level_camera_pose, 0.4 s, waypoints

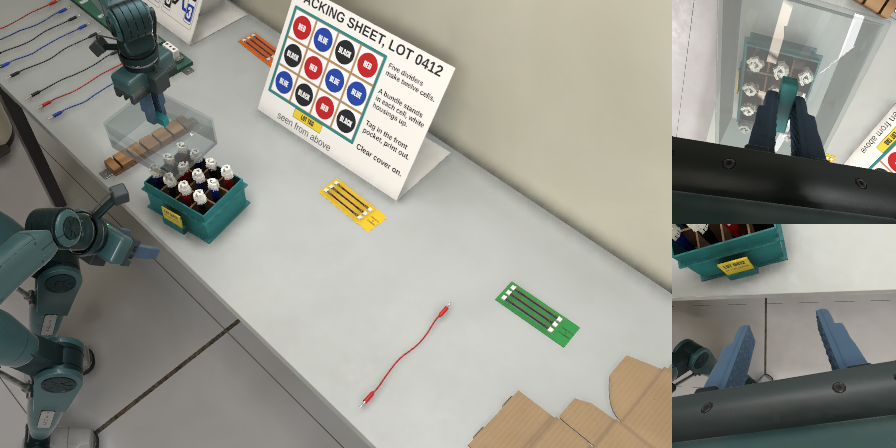R -347 982 733, 33 81 48, 82 0 -57, 60. L -340 909 984, 0 100 0, 57 0 82, 13. Base. Camera 1132, 0 78 62, 100 0 0
R413745433533581548582500443060 L415727496500600500557500582013 B500500500

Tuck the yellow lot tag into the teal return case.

R416736411533581548582501443060 L415727494501600500557500582000
